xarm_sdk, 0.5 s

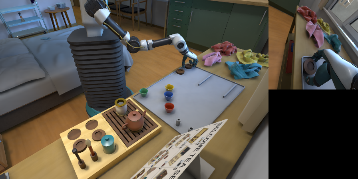R 670 -250 24, 2 1 -100, 100 9 2, 63, tips 15 9 125, 24 90 125, 6 85 126, -10 40 66, -21 39 59. Base. Camera 223 -1232 631, 2 77 -63, 100 -6 -4
arm.set_servo_cartesian([670.4, -250.2, 24.4, 178.8, -0.2, 95.1])
arm.set_gripper_position(561)
arm.move_thumb(14.9, 9.3, 124.7)
arm.move_index(23.7, 89.9, 124.9)
arm.move_middle(6.4, 85.4, 125.6)
arm.move_ring(-9.7, 40.0, 65.6)
arm.move_little(-21.0, 38.7, 59.4)
base.move(0.0, 0.0, 0.0)

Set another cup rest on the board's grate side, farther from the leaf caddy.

arm.set_servo_cartesian([668.1, -248.7, 25.3, 180.4, 0.0, 95.5])
arm.set_gripper_position(512)
arm.move_thumb(15.2, 9.3, 124.3)
arm.move_index(23.5, 77.8, 125.5)
arm.move_middle(6.4, 84.6, 125.4)
arm.move_ring(-9.7, 40.0, 65.2)
arm.move_little(-20.7, 38.8, 59.4)
base.move(-0.1, -0.2, 0.0)
